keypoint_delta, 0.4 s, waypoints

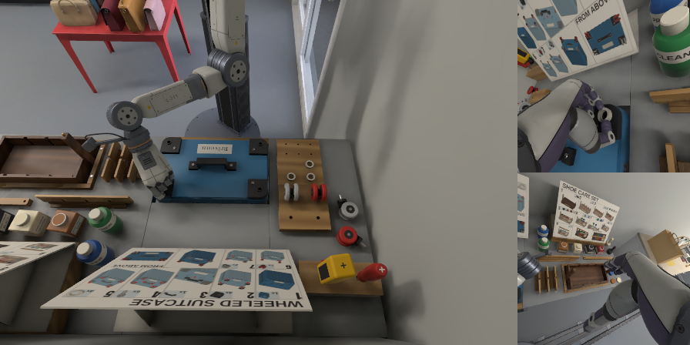R -431 258 571, 0 100 0, -63 0 -78, 96, tips 15 -12 123, 21 106 124, 4 106 125, -13 107 122, -28 104 102. L -276 685 329, 2 100 0, -49 1 87, 11, tips 18 -29 107, 18 -64 108, 6 -45 62, -10 -43 56, -22 -42 51. Base. Camera 723, 1 87 49, 100 -1 0

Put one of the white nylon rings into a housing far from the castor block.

R500500500 L502505499505500491494501510t499496498i501508496m500500500r500500500l500500500 B500500500
